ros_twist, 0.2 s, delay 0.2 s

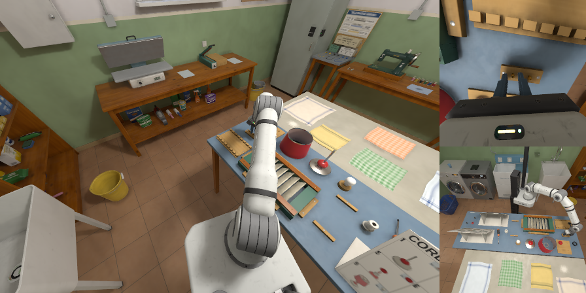R 660 -356 36, 0 0 -100, 87 50 0, 22. Base. Camera -2 125 772, 63 -21 -75, -32 -95 0

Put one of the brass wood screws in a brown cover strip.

twist: {linear: {x: -0.003, y: 0.001, z: -0.002}, angular: {x: 0.00, y: 0.00, z: 0.00}}
gripper: {position: 0.000}
cmd_vel: {linear: {x: 0.000, y: 0.000}, angular: {z: 0.00}}
